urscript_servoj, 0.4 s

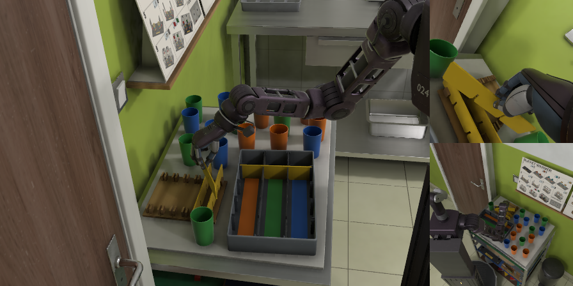R joints 5 28 12 99 25 -64 4, 495 -359 130, 13 -1 -99, 98 -17 13, 0, tips 13 35 103, 20 44 105, 6 45 104, -8 31 50, -18 33 46. Torso joints 851. Base. Camera 853 617 934, -30 -76 -58, -91 42 -7
servoj([0.0907, 0.4804, 0.2065, 1.7320, 0.4362, -1.1219, 0.0685])
rq_move(255)
set_thumb([0.013, 0.035, 0.103])
set_index([0.020, 0.044, 0.105])
set_middle([0.006, 0.045, 0.104])
set_ring([-0.008, 0.031, 0.050])
set_little([-0.018, 0.033, 0.046])
set_torso([0.851])
set_base([0.000, 0.000, 0.0000])

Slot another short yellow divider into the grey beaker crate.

servoj([-0.0833, 0.6075, 0.2253, 1.8353, 0.7945, -1.0711, -0.1860])
set_thumb([0.017, 0.066, 0.084])
set_index([0.015, 0.026, 0.096])
set_middle([0.004, 0.030, 0.096])
set_ring([-0.008, 0.031, 0.049])
set_base([0.000, 0.000, -0.0001])
